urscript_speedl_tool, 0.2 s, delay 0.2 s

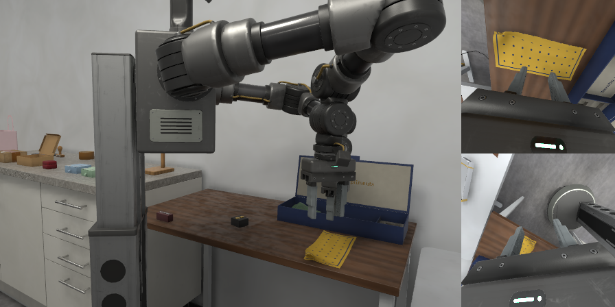R 218 219 738, 0 100 0, -96 0 -27, 60. L 321 308 1018, 0 100 0, 52 0 85, 44. Base. Camera 420, 0 12 99, 100 -2 0

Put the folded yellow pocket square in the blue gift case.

speedl(in_tool([0.000, 0.000, 0.000, 0.00, 0.00, 0.00]), a=5) # right
rq_move(116) # right
speedl(in_tool([-0.004, 0.008, 0.150, 0.00, 0.00, 0.04]), a=5) # left
rq_move(153) # left
set_base([0.000, 0.000, 0.00])
